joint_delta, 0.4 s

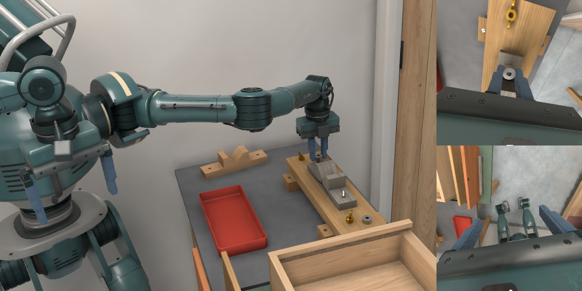R joints 131 15 -100 83 -52 97 -113, 416 -26 427, 0 0 -100, 0 -100 0, 110. L joints 91 36 102 76 85 78 47, 198 709 123, -1 0 -100, 37 93 0, 23. Torso joints 377. Base. Camera 1158 -198 882, -75 46 -47, 56 82 -11

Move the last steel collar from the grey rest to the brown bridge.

L518524477520493513457477 B500500500
